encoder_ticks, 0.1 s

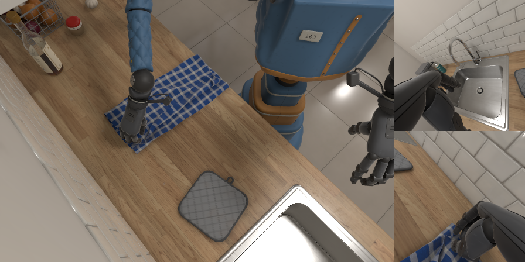R joints 56 92 -80 98 53 -35 56, 428 -606 52, 2 -1 -100, 90 -43 2, 10, tips 17 33 123, 25 60 125, 6 59 125, -14 60 121. L joints 102 5 -71 78 59 -98 66, 563 -27 365, 1 0 -100, -100 0 -1, 96, tips 17 13 122, 29 -105 124, 6 -107 125, -18 -107 121. Torso joints 449. Camera 784 -379 990, -38 -2 -92, -6 100 0
2688,3099,1137,3166,2649,1648,2683,10,17,33,123,25,60,125,6,59,125,-14,60,121,3214,2109,1236,2932,2725,937,2794,96,17,13,122,29,-105,124,6,-107,125,-18,-107,121,449

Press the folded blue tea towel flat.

2679,3114,1145,3142,2793,1716,2462,19,17,29,124,26,65,125,6,64,125,-15,64,121,3214,2109,1236,2932,2725,937,2794,96,17,13,122,29,-107,124,6,-107,125,-18,-107,121,449
